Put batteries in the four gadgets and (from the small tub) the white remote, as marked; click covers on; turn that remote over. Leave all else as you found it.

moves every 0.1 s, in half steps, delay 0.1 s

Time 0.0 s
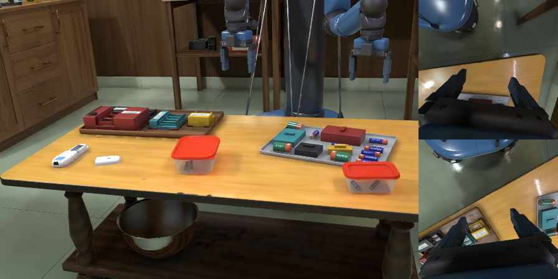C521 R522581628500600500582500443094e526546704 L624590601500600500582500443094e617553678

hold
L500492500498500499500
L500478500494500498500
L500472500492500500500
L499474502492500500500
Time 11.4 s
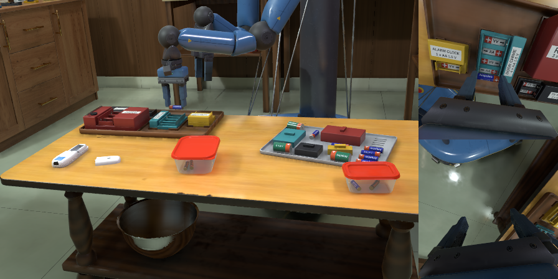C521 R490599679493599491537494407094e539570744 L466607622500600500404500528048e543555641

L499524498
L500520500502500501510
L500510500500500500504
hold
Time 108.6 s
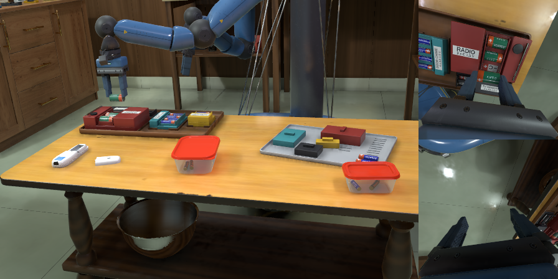C521 R470599709479596483513486402094e536585760 L414599627500600500404501528047e492549642

L498518501
L500504500
hold
hold
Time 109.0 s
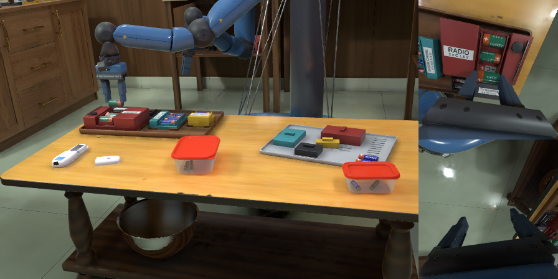C521 R470599709479596483513486402094e536585760 L413601627500600500404500529047e492549643

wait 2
L501510498
L503522497
L503526497
L501520498500500500510
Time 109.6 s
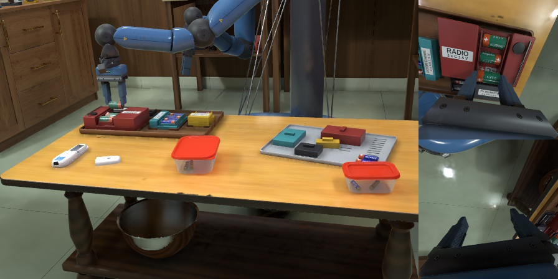C521 R470599709479596483513486402094e536585760 L414605627500600500404500529047e492550642

L500510500500500500504
hold
hold
hold
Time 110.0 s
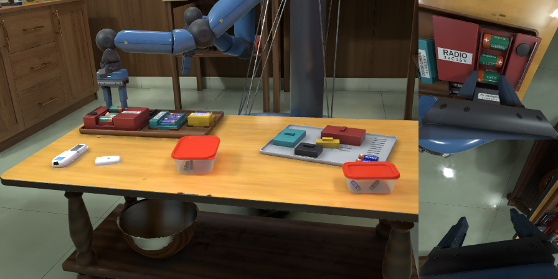C521 R470599709479596483513486402094e536585760 L414607627500600500404500529051e492550642

hold
hold
L500490500
L500482500500500500469
L500486500
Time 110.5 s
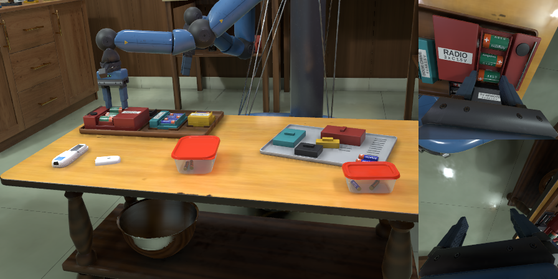C521 R470599709479596483513486402094e536585760 L414605627500600500404500529037e492550642

L500496500
hold
L500502500
L500508500
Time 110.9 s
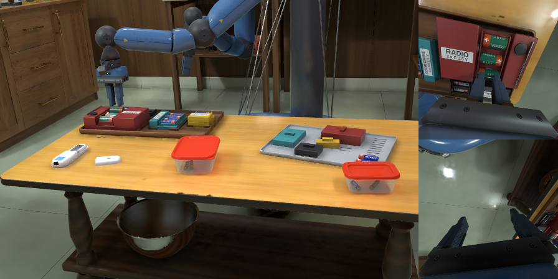C521 R470599709479596483513486402094e536585760 L414605627500600500404500529020e492550642

L500514500
L500520500
L502522501
L502528501
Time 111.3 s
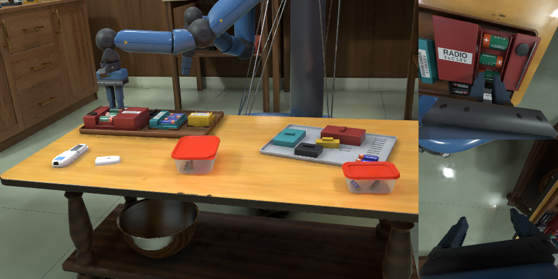C521 R470599709479596483513486402094e536585760 L414607627500600500404500529021e492550642

L500530500
L502522501
hold
hold
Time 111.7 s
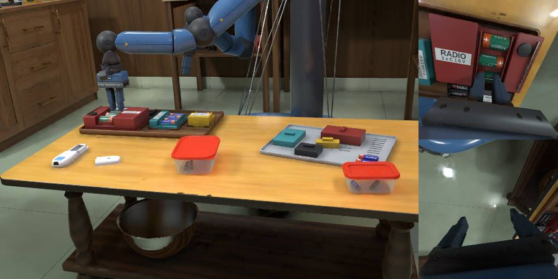C521 R470599709479596483513486402094e536585760 L414609627500600499404500529021e492549642

L502496501
L505468497
L523442483502494501500
L550438468500488500500
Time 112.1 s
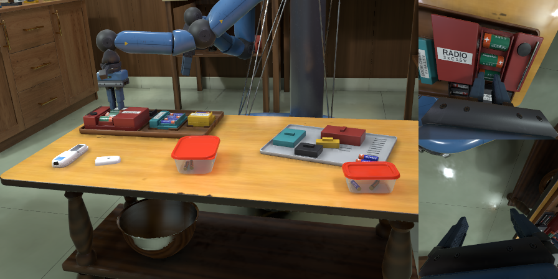C521 R470600709479596483513486402094e536585760 L416602625500600500404500527020e494552642

L580466449500484500500
L602496436499480502500
L612510430498476508500
L612508428494476515500
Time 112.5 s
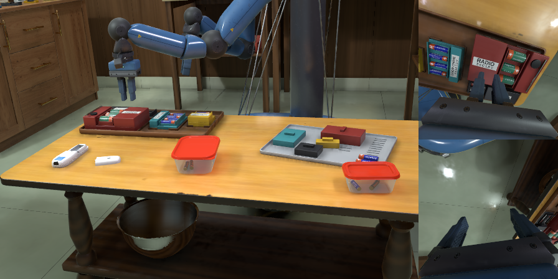C521 R470599709479596483513486402094e536585760 L436599612497600499401497513020e510566638

L612508428493476517500
L613510426493476513500
L611510426494476507500
L607508423497476505500
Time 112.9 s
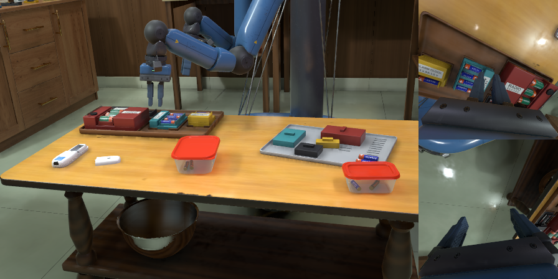C521 R470599709479596483513486402094e536585760 L457600599487599493401487497020e530577637

L606508421497476503500
L606508419496476499500
L605510416497476497500
L601510417499478496500
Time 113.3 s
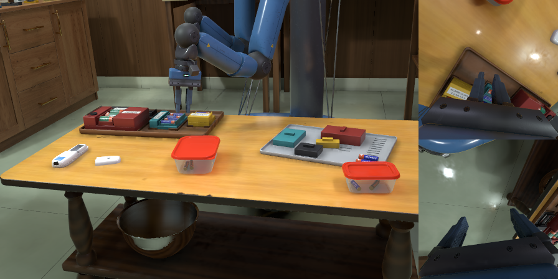C521 R470599709479596483513486402094e536585760 L483602579487599489404485478020e541580635

L603508418501478496500
L604508420501476496500
L609508425501476496500
L614508431501478496500
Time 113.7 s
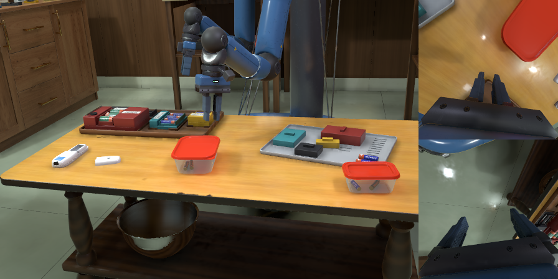C521 R470599709479596483513486402094e536585760 L505604562492599488409488461020e548580631

L616506436501478496500
L617506440503476495500
L619508443503476495500
L619508443505476495500
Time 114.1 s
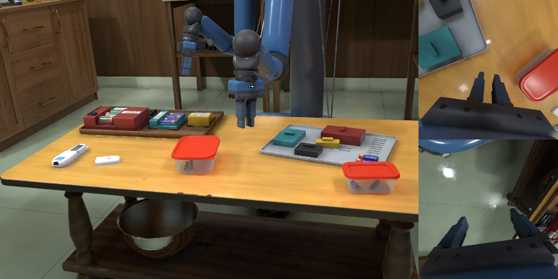C521 R470599709479596483513486402094e536585760 L531606548496599490416491446020e554579625

L617508440509476496500
L618508438511476497500
L614508435511476497500
L611506432509476498500
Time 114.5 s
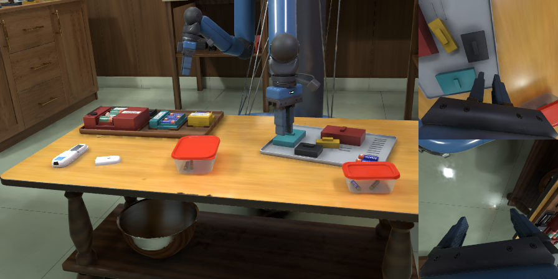C521 R470599709479596483513486402094e536585760 L553608537499600497426497433020e561574612

L612506428504476499500
L612506428502478499500
L610506430501478498500
L605506433499478498500
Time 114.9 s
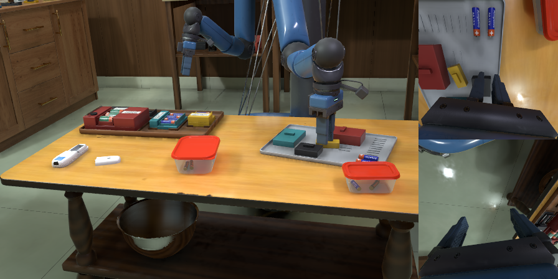C521 R470599709479596483513486402094e536585760 L577610521499600501439500421020e571563597

L585506444498482499500
L560502460498486499500
L530500479
L510498492
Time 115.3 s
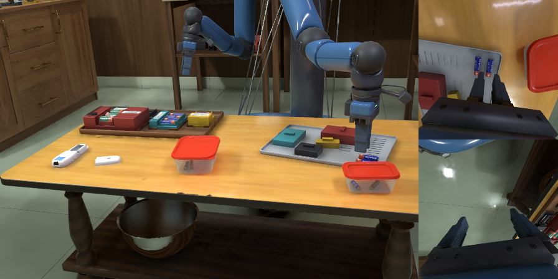C521 R470599709479596483513486402094e536585760 L594611511500600500449500414020e578553589

L501500498
hold
hold
hold
L500522500
